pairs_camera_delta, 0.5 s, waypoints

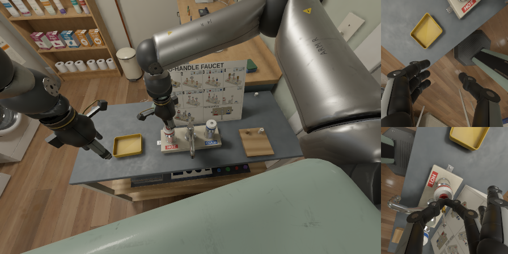R -95 -11 619, -1 52 86, -60 -69 41, 0, tips 0 -7 145, 23 88 140, 0 5 147, -23 79 145. L -275 63 449, 0 53 85, 80 51 -32, 58, tips 0 38 145, 23 -37 147, 0 -37 147, -23 -36 146. Base. Head -17 57. Camera 672, 0 -54 -84

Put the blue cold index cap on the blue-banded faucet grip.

R: position x=+25 y=-39 z=-38 rotation rx=+1.0 ry=-3.9 rz=-8.1 thumb thumb_x=+0 thumb_y=+6 thumb_z=-3 index index_x=+0 index_y=-4 index_z=+2 middle middle_x=+0 middle_y=-11 middle_z=-5 ring ring_x=+0 ring_y=-2 ring_z=+0 | L: position x=+0 y=+0 z=+0 rotation rx=+0.0 ry=+0.0 rz=+0.0 thumb thumb_x=+0 thumb_y=+1 thumb_z=+0 index index_x=+0 index_y=+0 index_z=+0 middle middle_x=+0 middle_y=+0 middle_z=+0 ring ring_x=+0 ring_y=-1 ring_z=+0 | base forward=+0 left=+0 turn_left=+0.0
